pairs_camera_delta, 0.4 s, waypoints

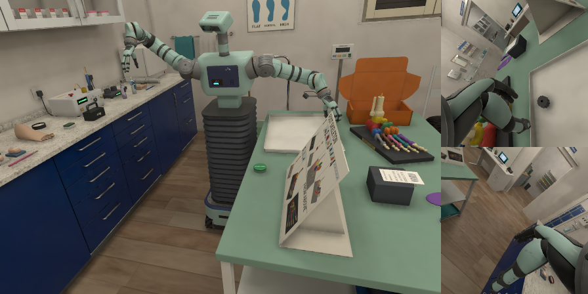R -457 -407 1387, 8 90 43, -27 44 -86, 81, tips 13 -10 103, 18 89 104, 3 90 105. L 540 -134 1304, 22 89 40, -37 -30 88, 45, tips 12 -11 104, 18 -68 105, 3 -68 105. Base. Camera 600, -8 -90 -44

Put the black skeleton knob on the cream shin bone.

R: thumb thumb_x=+0 thumb_y=+0 thumb_z=+0 | L: position x=-7 y=+41 z=-20 rotation rx=+2.4 ry=-2.3 rz=+7.4 grip=+1 thumb thumb_x=+0 thumb_y=+0 thumb_z=+0 index index_x=+0 index_y=+0 index_z=+0 middle middle_x=+0 middle_y=+0 middle_z=+0 | base forward=+0 left=+0 turn_left=+0.0
